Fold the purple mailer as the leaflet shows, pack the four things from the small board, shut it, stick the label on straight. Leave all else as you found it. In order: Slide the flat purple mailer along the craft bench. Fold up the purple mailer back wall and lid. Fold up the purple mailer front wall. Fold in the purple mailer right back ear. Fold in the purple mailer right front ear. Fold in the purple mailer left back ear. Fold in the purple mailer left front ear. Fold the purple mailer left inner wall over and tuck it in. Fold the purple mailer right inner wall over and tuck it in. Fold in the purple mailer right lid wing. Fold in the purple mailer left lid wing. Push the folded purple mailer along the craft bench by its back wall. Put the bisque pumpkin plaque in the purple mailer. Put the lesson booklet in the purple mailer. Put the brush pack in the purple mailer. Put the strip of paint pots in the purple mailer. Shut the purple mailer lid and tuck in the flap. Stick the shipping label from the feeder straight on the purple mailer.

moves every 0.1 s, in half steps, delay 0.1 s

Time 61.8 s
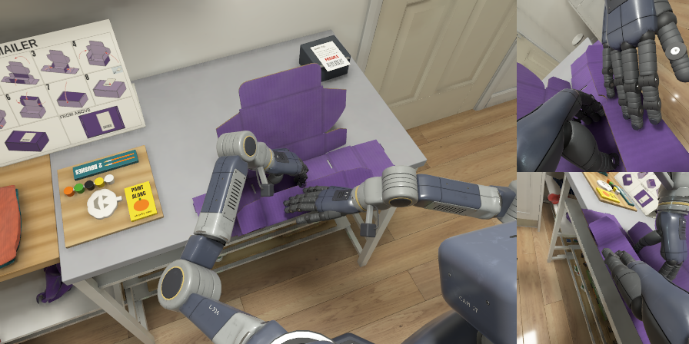C556 R535725363493599489409498541029t556604575i527643596m505654602r491645597l460623585e638696360 L513724391500600502407500464058t513491625i520417625m504418625r487416622l472414609e463690314

Rm498500500r484501498 Lt503492500i501503500
Rm499500500r483500499 Lt503493500
Rm499500500r483500499 Lt503494500
Rr482500499 Li501502500m500499500
Rm501500500r482499499 Lt503495500
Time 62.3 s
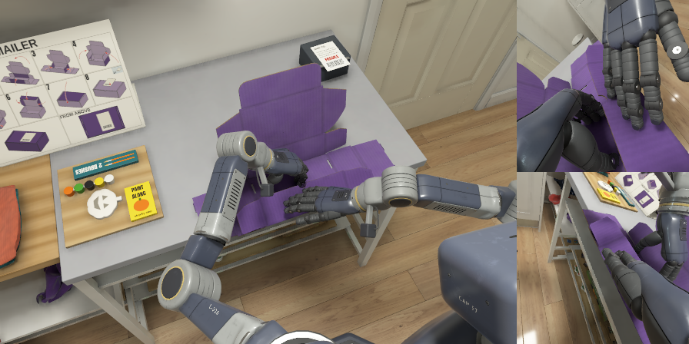C556 R535724362493599489409498541029t556604575i527643596m503653602r489645597l460623585e638696360 L513724391500600502407500464058t512492624i520417625m504418625r487416622l472414609e463690314

Rr481499499 Li501501500
Rr480499499 Lt503496500
Rr480498500 Lt503497500
Rr479498499
Rr479498499 Li501501500
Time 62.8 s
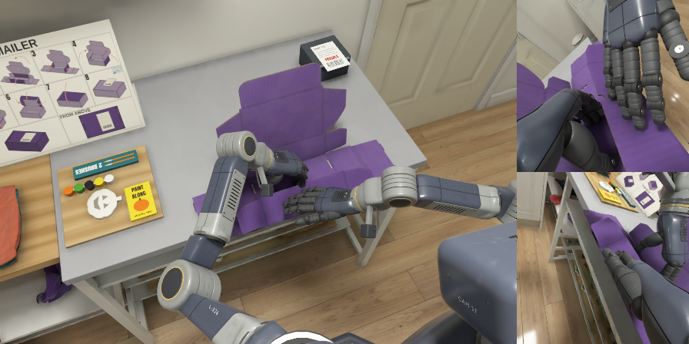C556 R535724362493599490408498540029t556604575i527643596m504653602r486645597l460623585e637695360 L512724391500600502407501464059t512491624i520417625m504418625r487416622l472414609e463690314

Rr478498499 Lt503498501
Rr478497500
Rr478497500 L500524496
Li500500501
Rr484494503
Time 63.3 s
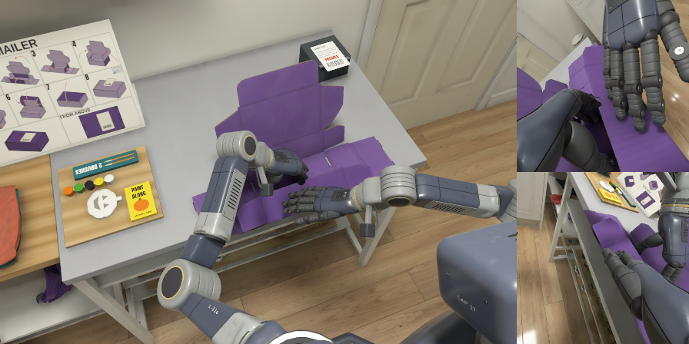C556 R534725362494599490408498540029t556604575i527643596m504653602r479648594l460623585e637695360 L512724392500600502407500464058t510491624i521417625m504418625r487416622l472414609e463689314

Rr485494504
Lt504498500i501500500
Rr486493504
Rr487493505 Lt504497500i501501500
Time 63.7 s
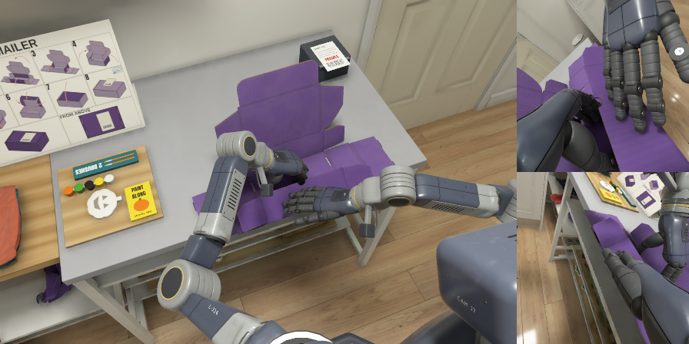C556 R534725362494599490408499540029t556604575i527643596m504653602r478647594l460623585e637695361 L512724392500600502407501464058t511490624i520417625m504417625r487416622l472414609e463690314

Lt504498500
Rr488493505 Li501500500
Rr489493505
Rr489493506
Rr490493506
Rr491493506 Li501500501
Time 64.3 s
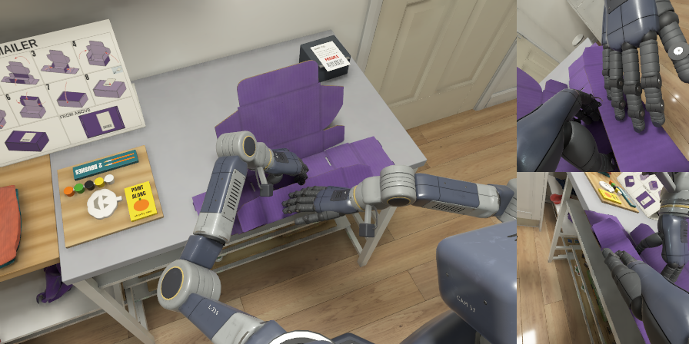C556 R534724363494599490408498540029t556604575i527643596m504653602r479647595l460623585e637695361 L512724392500600502407501464058t512490623i520417625m504417625r487416622l472414609e463690314

Rr491492507
Rr492492508 Lt503499501
hold
Rr492491508
Rr492491508
Rr492490509
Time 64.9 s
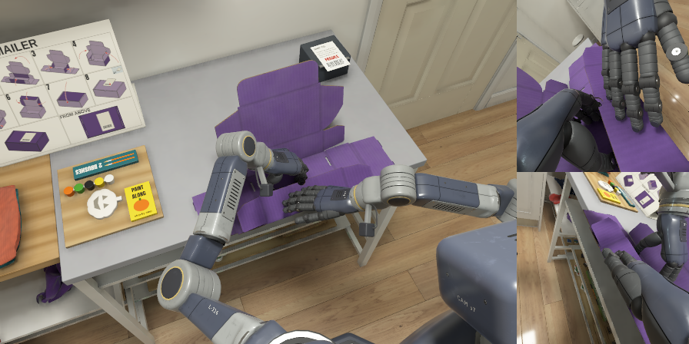C556 R534724363494599490409498540029t556604575i527643596m504653602r481647595l460623585e637695361 L512724392500600502407501464058t512490624i520418625m504417625r487416622l472414609e463690314

Rr492491509
Rr493491509
Rr493490509
Rr493490510
Rr493489510
hold
R509508504492502493500r492489511
R514498497494498493500
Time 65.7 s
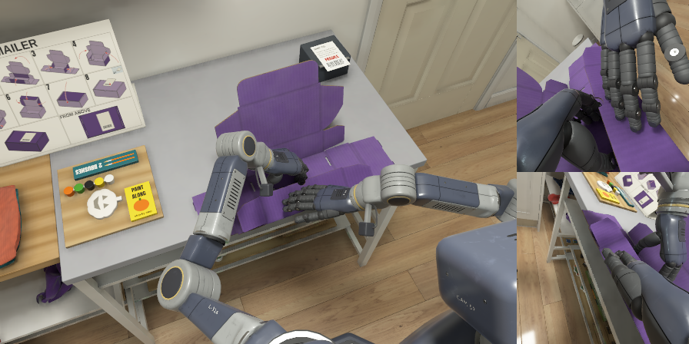C556 R534724363493599490409498541029t556604575i527643596m504653602r482646596l460623585e637695361 L512724392500600502407501464058t512490624i520418625m504417625r487416622l472414609e463690314

R523490485494494498500r493490510
R531488469496488500500r496492507
R532492457497486501500r496497502
R530498451498488499500r496500499
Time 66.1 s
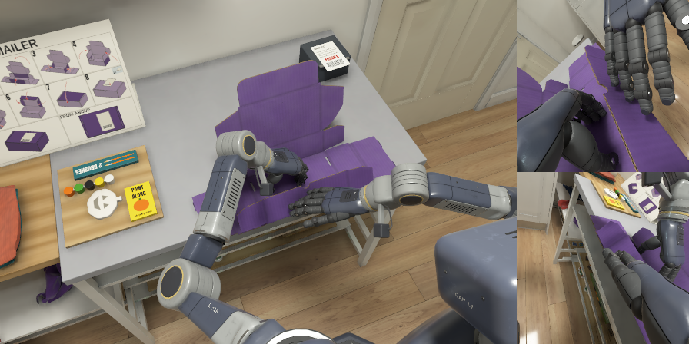C556 R538721360493599489406497535029t556604575i527643596m504653602r476636606l460623585e641695358 L513724392500600502407501464058t512491624i521418625m504418625r487416622l472414609e463690314

R536504447r504505496e531502476
R545508445496500499500r507508493e542504463
R559498454496502499500r508508493
R573484473496504499500
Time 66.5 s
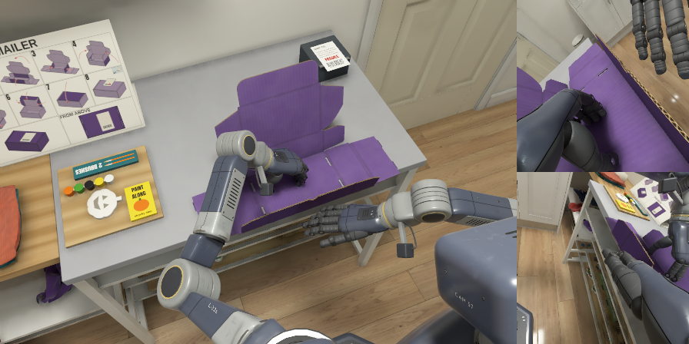C556 R548722347493599487405497531029t556604575i527643596m504653602r479641601l460623585e649696352 L513724392500600502407501464058t512491624i521418625m504418625r487416622l472414609e463690314

R580472493
R580466505496504499500r501500499
R574462518r501500499
R568458529497504497500
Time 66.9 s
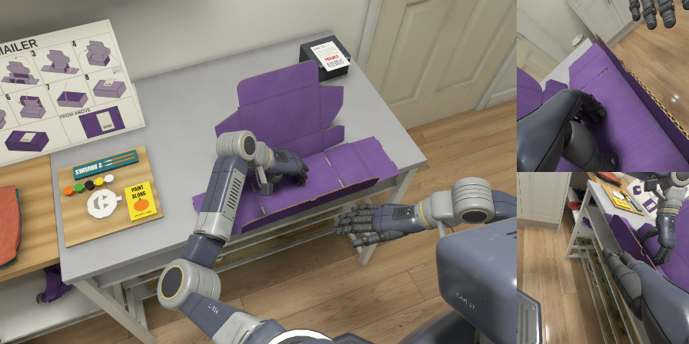C556 R565715346493599486406498534029t556604575i527643596m504653602r482644598l460623585e665692338 L513724392500600502407501464058t512491624i521418625m504418625r487416622l472414609e463690314

R565454538
R561454541498502499500
R544466530498502499500
R519484512
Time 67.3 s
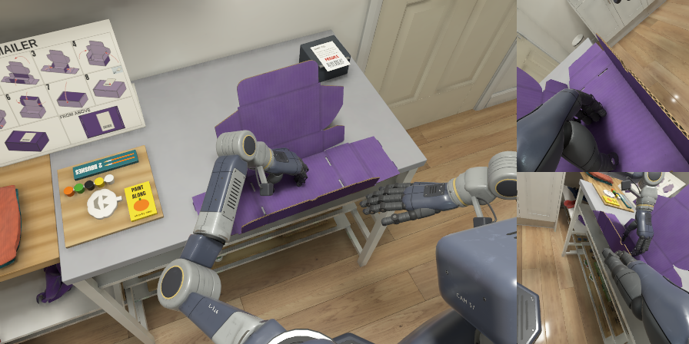C556 R579705354493599485407499536029t556604575i527643596m504653602r483645597l460623585e673685328 L513724392500600502407501464058t512491624i521418625m504418625r487416622l472414609e463690314

hold
hold
hold
hold
hold
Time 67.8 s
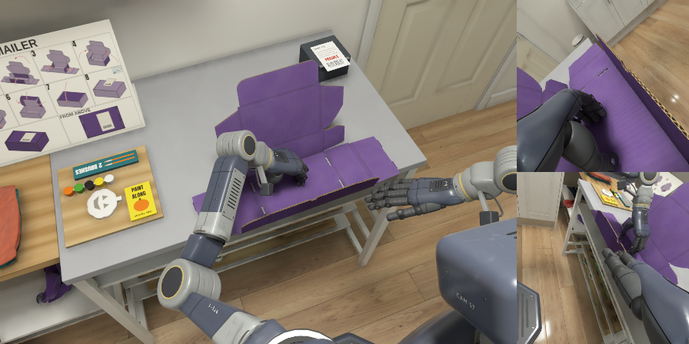C556 R580704354494599484407500536029t556604575i527643596m504653602r483645597l460623585e674684327 L513724392500600502407501464058t512491624i521418625m504418625r487416622l472414609e463690314

R497500501
hold
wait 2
Ri500500501
Rt512490505i499495507m500497503r500499501
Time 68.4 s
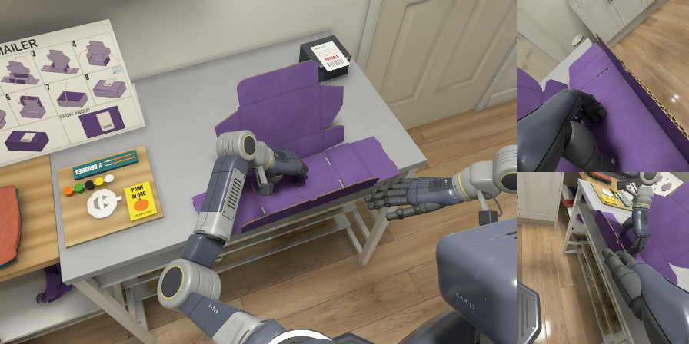C556 R580704355494599484407500536029t556604575i527643596m504653602r483645597l460623585e674684328 L513724392500600502407501464058t512491624i521418625m504418625r487416622l472414609e463690314

Rt523464522i497483517m500487512r501493507l501498502
Rt512435540i496475521m500471519r502484514l503497505
Rt475414544i495469520m499468517r504476518l507490511
Rt445418529i497478512m500468511r504476515l510482516
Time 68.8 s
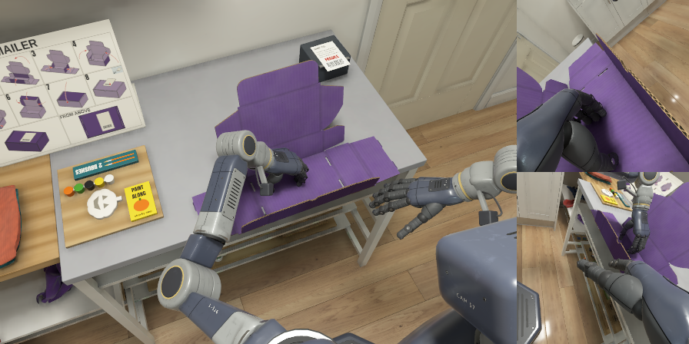C556 R580704355494599484407500536046t577572595i524628612m504639614r484637604l461621587e674684328 L513724392500600502407501464058t512491624i521418625m504418625r487416622l472414609e463690314

Rt451447511m500480505r502482509l508486511
Rt472472498r501486506
Rt488489497l501498502
R499500508497502503500t492505500i500495502m500494500r500491502l501496503 L498522493
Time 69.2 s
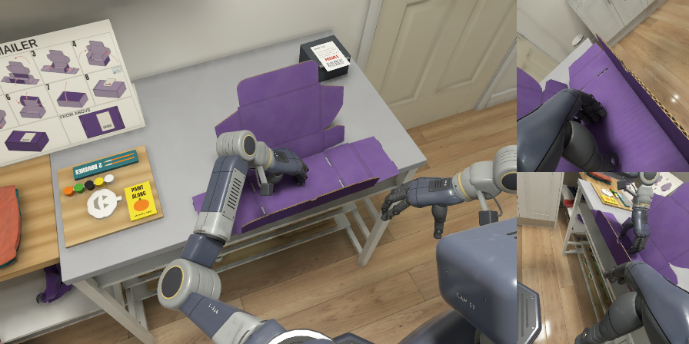C556 R580704355494599484407500536096t522490624i521606624m504607625r487609621l471605601e674684328 L513724392500600502407501464058t512491624i521418625m504418625r487416622l472414609e463690314

R499494540486512514500t495516501i500488501m500488500r500487500l501491505e496510499 L500516489497502501500
R498488570476520523500m500489500e490518503 L501512486
R498486583472522528500t499511500i500489500m500488500r500489500l501493503e486524509 L504510480497502501500
R500488584471524530500t499511500i500489500m500488500r500488500l501494503e480524514 L506510479497504501500
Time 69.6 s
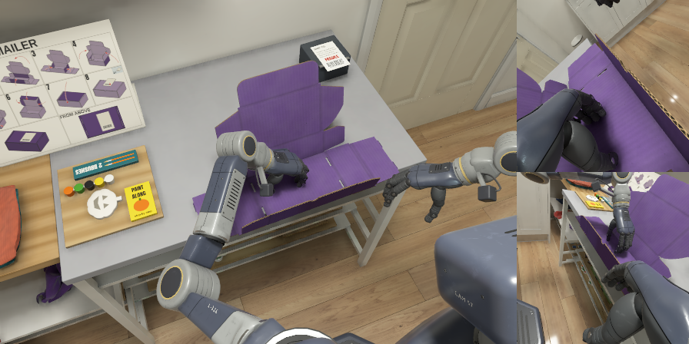C556 R579703365480594473411494546075t516504625i521594625m504595625r487596621l472597606e673686328 L513724391500600501406501465057t512490624i520417625m504417625r487416622l472414609e463690314

R500488584471524530500t500512500i500488500m500488500r500488500l501487503e478524517 L507510477
R498488583471524530500t500512500i500489500m500488500r500488500l500482502e476522523 L504510478
R498490583472524528500t500510500i500489500m500488500r500488500e477520525 L502510484
R498490581472524528500t500509500i500488500m500488500r500488500l500490500e475518525 L500508489
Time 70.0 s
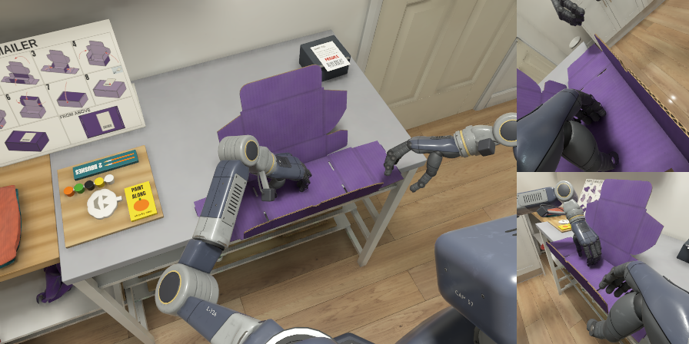C556 R578700383454579459423487563047t515517625i521580626m504580626r487581622l473579610e668691332 L514724388500600501406501466057t513490624i520417625m504417625r487416622l472414609e462691312

R497496580471524530500t500503499i500497499m500498499r500494500l500497500e473518526 L500494494
R493502579471524530500t501517496i500490498m500495499r500495500l500496500 L499484497
R491508578472524528500t500502500i500497500m500498500 L494484510500496500500t501500500m500499500
R489514577472524528500t501513497i500491499m500494499 L490496520500494500500
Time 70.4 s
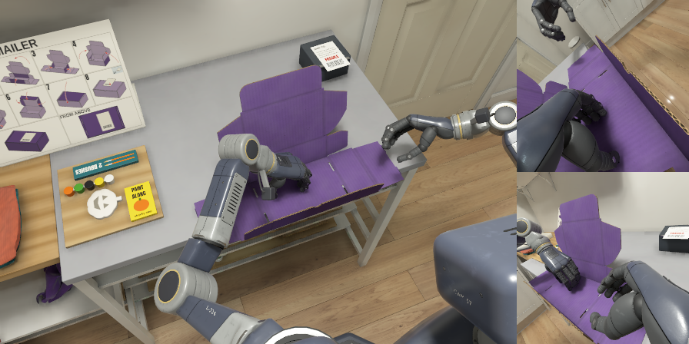C556 R577698399434559454437488576031t515526624i521572625m504573625r487572622l472574609e662696338 L514723387500600500406500466057t514489624i521417626m504417625r487416622l472414609e462690312

R487518577472524528500t500493502i500501501m500499501e463520524 L492512514500496500500
R485522576472524528500e463518524 L496520505
R485522576471524530500i500504501m500501501e460518525 L499522497
R486520568475522527500e462516522 L499524497i500499500
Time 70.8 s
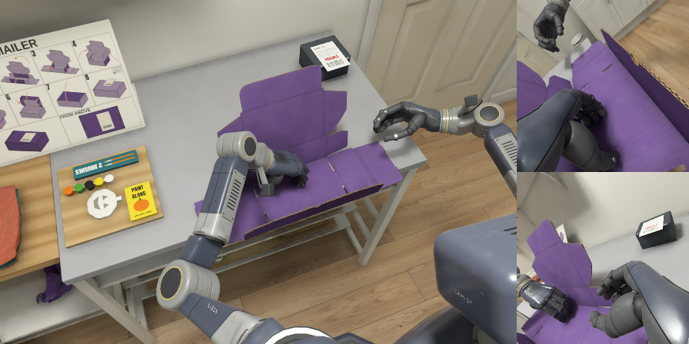C556 R573702419414530458455495589028t515526624i521568625m504569626r487570622l472572609e654700343 L513724390500600500407500464057t515490624i521418625m504417625r487416622l472414609e463690313

R491514539486514514500 L499524497
R497506514496506505500
Li500498500
Li500497500
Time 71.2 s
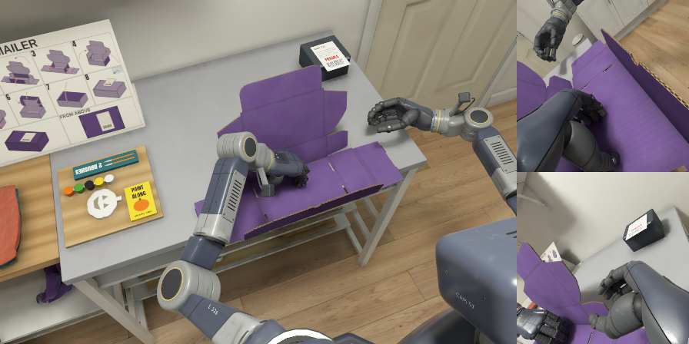C556 R572703427408517464463500593030t515524625i521569625m504569626r487570622l472572609e649702346 L513724391500600501407501464058t515490624i521418625m504417625r487416622l472414609e463690313

hold
Lt501499501m500500501
R484510513
R465528536 Li499496501
R448540551
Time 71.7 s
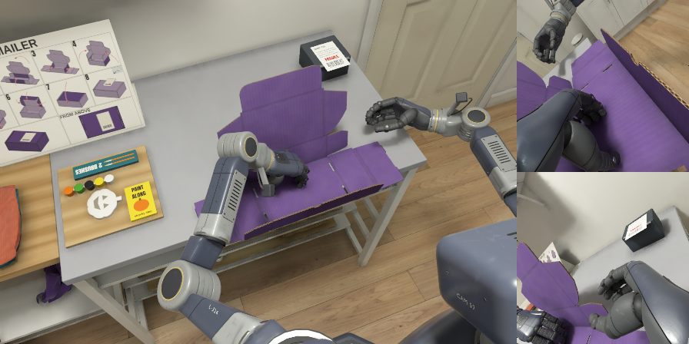C556 R571704428408517464463499593030t515524625i521569625m504569626r487570622l472572609e648702347 L513724391500600501407500464058t515490624i521418625m504417625r487416622l472414609e463690314

R444544555 Lm500499501
R439536541 Lt501498500
R430526515e458494525 Li499496500
R444514485 Li499495500
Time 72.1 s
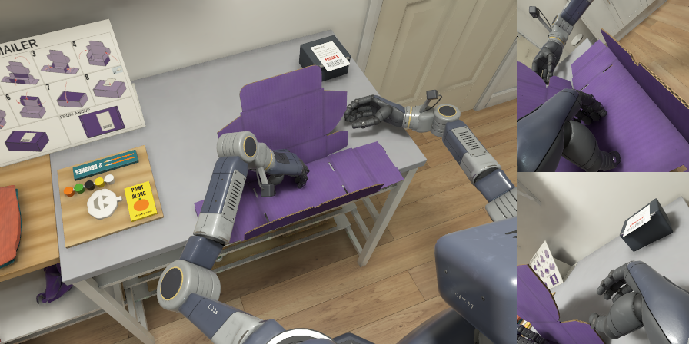C556 R559713438408517463463499593030t515524625i521569625m504569626r487570622l472572609e635700358 L513724391500600501407500464057t515490625i521418626m504417625r487416622l472414609e463690314

R472506455
R492502439
R494500438
R485498445t499500500
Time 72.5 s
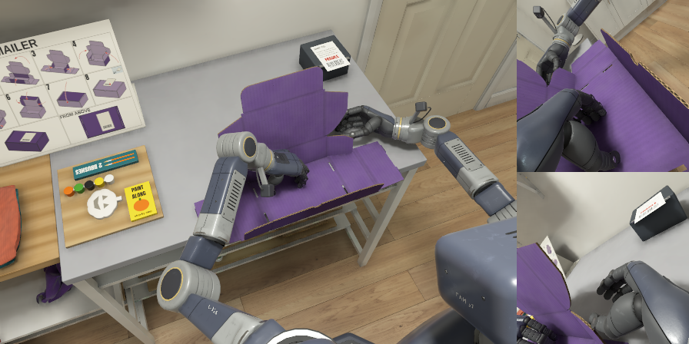C556 R551715429408517464463499593030t515524625i521569625m504569626r487570622l472572609e637705353 L513724391500600501407501464058t515490624i521417626m504417625r487416622l472414609e463690313

R472500450 Lm501499500
R460500461t500499500 Li500496499
R453500473t500497500e494504498
R448502473 Lt501499500
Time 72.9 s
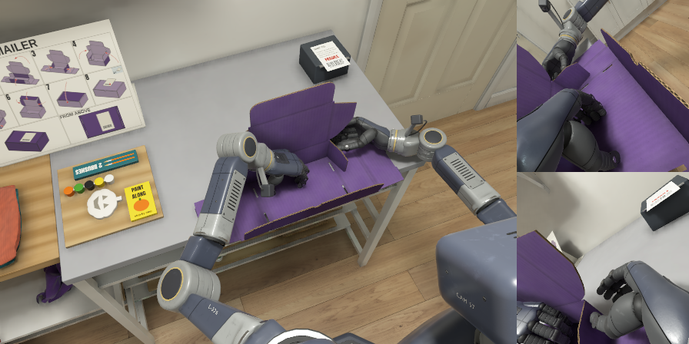C556 R545715419408517464464499593028t514526624i521569625m504569626r487570622l472572609e639710345 L513724391500600501407500464059t515490624i521416625m505416625r487416622l472414609e463690313

R449502465 Li500498500
R451500460t501498500 L498524495m499499501
R456498464t501499500 Li500499500
R469500475 Li500500501
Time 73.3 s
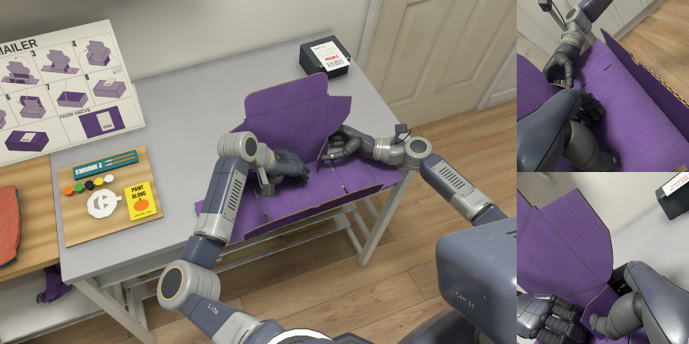C556 R535715412408517464463499593032t515523624i521571626m504570626r487570622l472572609e637711344 L513724391500600501407500464060t515490624i521414625m505416625r487416622l472414609e463690314

R487500490i500498500 Li500501501m499500502
Rt501501500
Rm499499499 Lt501498500i500501500
Rt501500500i500498499r500499500l500499500 Li501501500m499499501
Rt500505499i500495499m500498499r500494500l500493500 Li501502500
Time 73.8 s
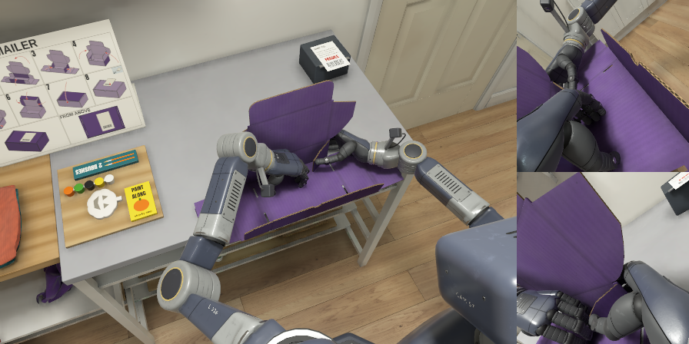C556 R532715410408517464463499593032t515523624i521570626m504570626r487570622l472572609e636712343 L513724391500600501407501464059t515491624i520415626m504417625r487416622l472414609e463690313

R497500503t501511498i500493498m501496499
R496500505t501515497i500492498m501496499r500498499 Lt501497501
R498500506r500497499 Lt501496501m499498501
R498500506i499493499m500497500r500497499l500498500 Li500503500
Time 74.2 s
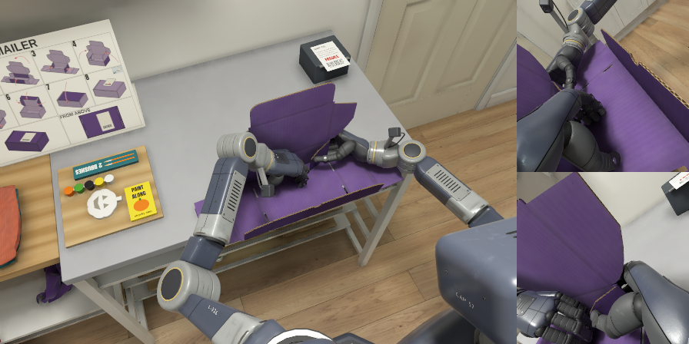C556 R532715411408517464463499593020t516531623i521565624m504566624r487565622l472565609e636712344 L513724391501600501407501464059t515491624i521415625m504417625r487416622l472414609e463690313

R498500506i499493499m500497500r500499500
R498500506t499502500i500493499m500497500r500499500l500498500
R498500506t499503500m500497500l500498500
Rt499504500i500495499m500497500l500497500 Li500503500
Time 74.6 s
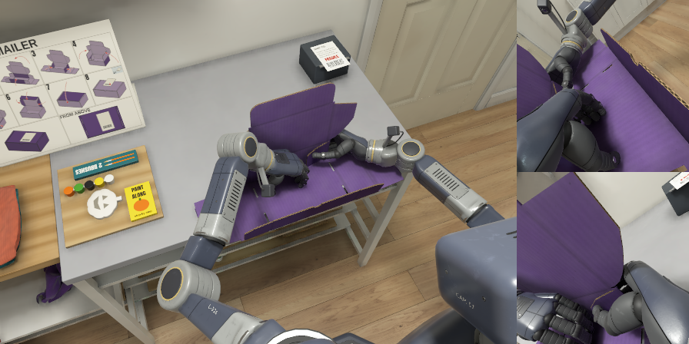C556 R531715412408517464463499593011t516536622i520561624m505563624r487563621l472563609e635712345 L513724391500600501407500464059t515490625i521415625m504417625r487416622l472414609e463690313

R499500502t500505499i500495499m500497500 Li500504500
Rt500506499m500497500l501497500 Lt501496500
Rt500506498i500494498l501497500
Rt500507498i499493498m500497499
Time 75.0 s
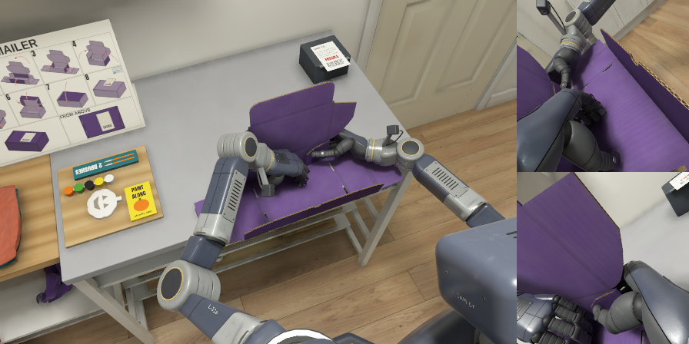C556 R531715412408517464463499593007t515537623i521559624m505560624r487563621l472560609e635712345 L513724391500600501407500464059t515490625i521416625m504417625r487416622l472414609e463690313

Rl500498500
Lm499498501
R501502496t500503499i500497499m500499500 Li500504500
R503502493t501500500i501500500m500501500l500501500
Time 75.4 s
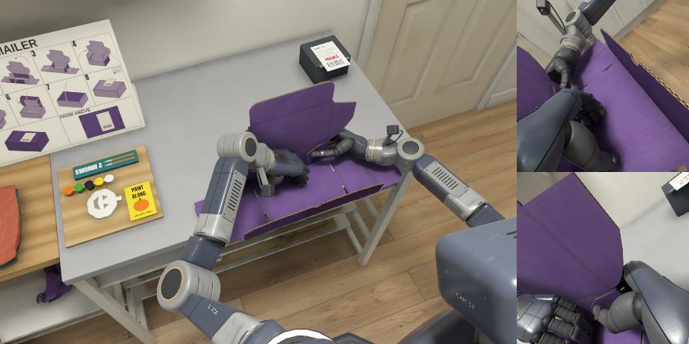C556 R531714412408517464463499593006t515537623i520558625m504559624r487563621l472558610e635712345 L513724391500600501407500464059t515490624i521416625m504417625r487416622l472414609e463690313

R509502493t500498500i501502500m500502500r500502500l500502500e512498496
R517502496t500497500i500503500m500503500r500504500l500502500e515496495 Lt501495500m499497501
R528500505t500496500i500503499m500503499r500505500l499502500 Li500504500
R538500513t500492500i500505499m500506499r500506500l499508499
